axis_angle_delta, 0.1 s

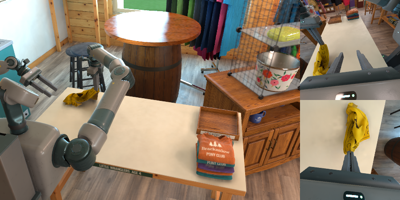R 718 -37 151, 4 6 -100, 100 -8 3, 2. L 515 140 216, 0 -82 -58, -100 0 0, 55. Base. Camera -654 -675 1045, 82 17 -55, 22 -97 2

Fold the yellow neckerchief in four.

right position: -1.7 -0.8 5.7; rotation: 0.88 -0.41 0.23 3.0; gripper: 0.3
left position: 0.0 0.0 0.0
base: 0.0 0.0 0.0
